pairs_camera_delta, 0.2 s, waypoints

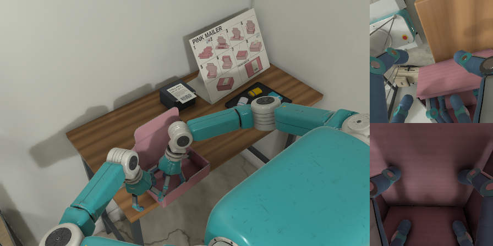R -74 216 1230, -28 83 48, -2 50 -87, 94, tips 0 -56 122, 50 0 123, 0 52 122, -51 0 123. L -122 236 1148, 25 61 76, -90 -15 42, 76, tips 0 45 123, 45 0 123, 0 -45 123, -47 0 125. Base. Camera 1841, -1 -72 -70

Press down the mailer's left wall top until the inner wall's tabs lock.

R: position x=+0 y=+12 z=+6 rotation rx=-1.1 ry=+0.0 rz=+0.1 grip=+19 thumb thumb_x=+0 thumb_y=-4 thumb_z=+1 index index_x=+8 index_y=+0 index_z=+1 middle middle_x=+0 middle_y=+6 middle_z=+0 ring ring_x=-5 ring_y=+0 ring_z=+0 | L: position x=-1 y=+3 z=+5 rotation rx=-0.2 ry=+0.0 rz=+0.0 grip=-1 thumb thumb_x=+0 thumb_y=+0 thumb_z=+0 index index_x=+0 index_y=+0 index_z=+0 middle middle_x=+0 middle_y=+0 middle_z=+0 ring ring_x=+2 ring_y=+0 ring_z=-1 | base forward=+0 left=+0 turn_left=+0.0
